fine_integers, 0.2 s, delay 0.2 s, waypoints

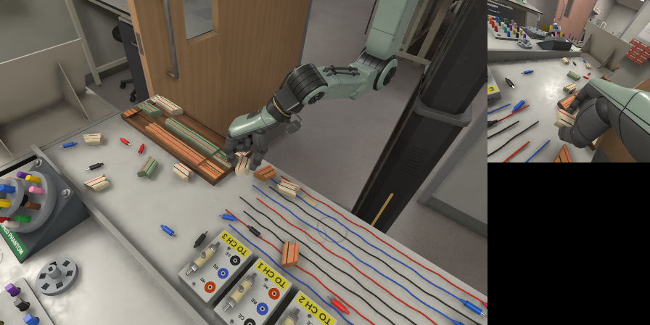R 279 370 77, -5 16 -99, 97 26 -1, 16, tips 20 32 148, 20 81 150, 8 53 77, -13 50 69. Base. Camera 35 852 637, 31 -62 -72, -88 -48 3
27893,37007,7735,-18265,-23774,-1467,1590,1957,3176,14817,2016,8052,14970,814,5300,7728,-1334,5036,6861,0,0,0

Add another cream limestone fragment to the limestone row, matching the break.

37484,32807,8514,-14065,-26339,-1244,76,2048,4730,14402,2236,6561,14605,814,5400,7528,-1331,5049,6813,-18,0,-3
